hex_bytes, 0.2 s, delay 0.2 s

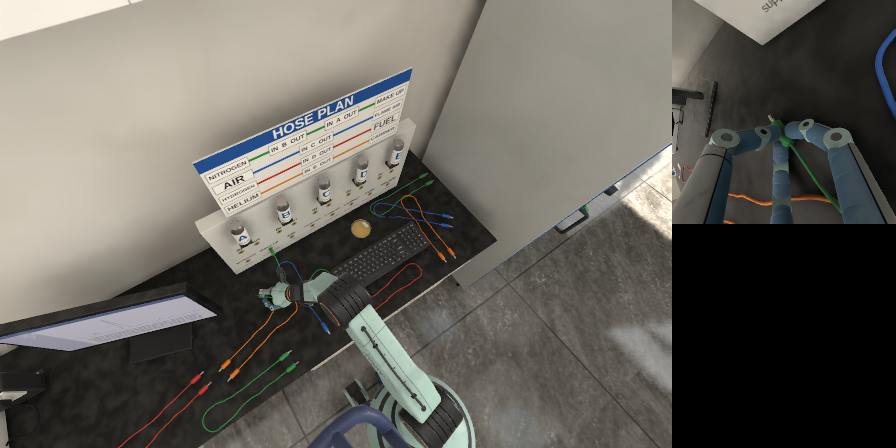R -266 1204 305, -75 65 10, 64 76 -9, 10, tips 0 -13 143, 13 3 143, -13 3 144. Base. Camera 1216, 1 89 46, 100 -1 0

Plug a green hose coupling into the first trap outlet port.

80076276B800800800FF2800800800800800800800800800800800800
